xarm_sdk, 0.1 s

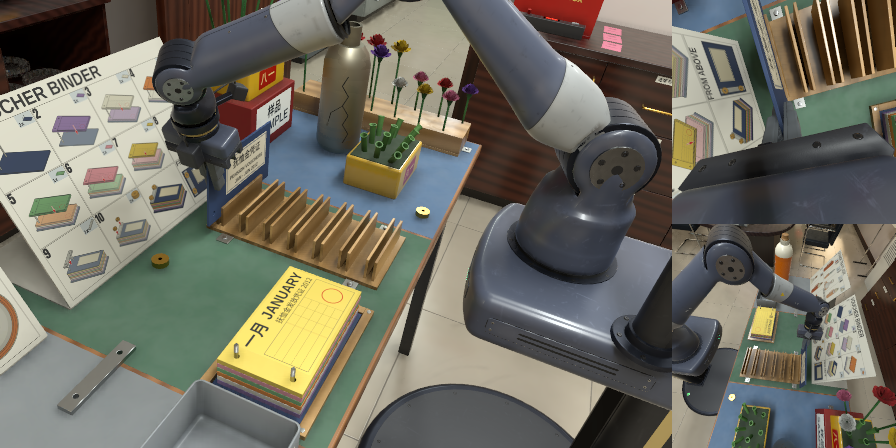R 616 97 111, 0 -34 -94, -100 -1 0, 4. Base. Camera 158 784 621, 26 -77 -58, -91 -40 11
arm.set_servo_cartesian([616.3, 96.6, 110.5, 179.8, -19.6, -89.6])
arm.set_gripper_position(29)
base.move(0.0, 0.0, 0.0)

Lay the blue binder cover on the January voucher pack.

arm.set_servo_cartesian([597.6, 103.5, 153.2, 175.7, -16.1, -86.8])
arm.set_gripper_position(0)
